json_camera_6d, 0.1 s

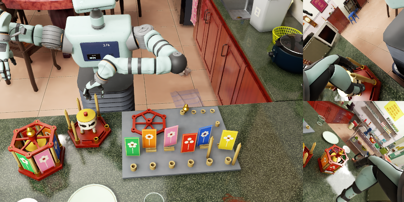R -576 -127 1137, 0 73 68, 8 68 -73, 81, tips 13 -10 103, 18 89 104, 3 90 105. L -261 -21 1297, 8 72 69, 100 -9 -2, 44, tips 13 -11 104, 18 -67 105, 4 -67 105. Base. Camera 1036, 0 -73 -68
{"right": {"position": [-0.576, -0.127, 1.137], "rotation": [0.997, -0.054, 0.062, 0.082, 0.679, -0.729], "gripper": 0.081, "thumb": [0.013, -0.010, 0.103], "index": [0.018, 0.089, 0.104], "middle": [0.003, 0.090, 0.105]}, "left": {"position": [-0.261, -0.021, 1.297], "rotation": [-0.046, -0.687, 0.725, 0.996, -0.091, -0.023], "gripper": 0.044, "thumb": [0.013, -0.011, 0.104], "index": [0.018, -0.067, 0.105], "middle": [0.004, -0.067, 0.105]}, "base": [0.000, 0.000, 0.000]}

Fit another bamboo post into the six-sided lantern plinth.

{"right": {"position": [-0.576, -0.126, 1.137], "rotation": [0.997, -0.054, 0.062, 0.082, 0.680, -0.729], "gripper": 0.081, "thumb": [0.013, -0.010, 0.103], "index": [0.018, 0.089, 0.104], "middle": [0.003, 0.090, 0.105]}, "left": {"position": [-0.261, -0.024, 1.293], "rotation": [-0.046, -0.686, 0.726, 0.996, -0.089, -0.022], "gripper": 0.043, "thumb": [0.012, -0.011, 0.104], "index": [0.018, -0.068, 0.105], "middle": [0.004, -0.067, 0.105]}, "base": [0.000, 0.000, 0.000]}
